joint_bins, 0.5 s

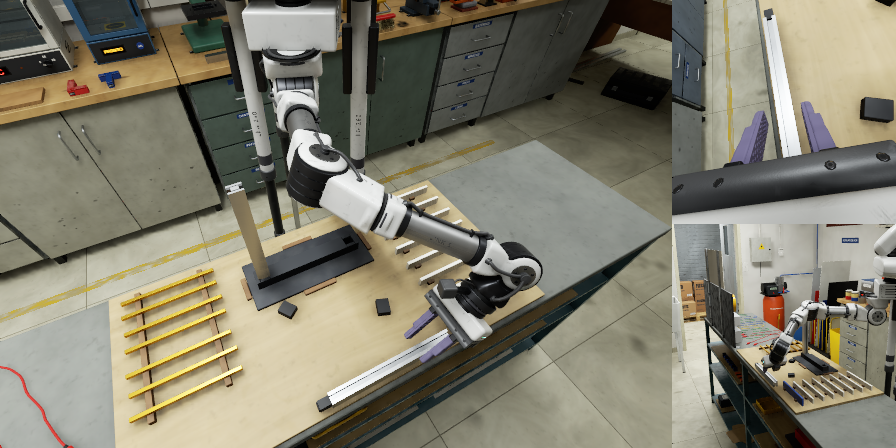R joints -9 97 -110 73 74 -108 138, 768 288 71, 36 -61 -71, -86 -51 0, 40. Torso joints 670. Base. Camera 1017 158 695, -65 -6 -75, -7 100 -2

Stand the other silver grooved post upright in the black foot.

126 115 124 122 120 134 131 0 128 128 128 128
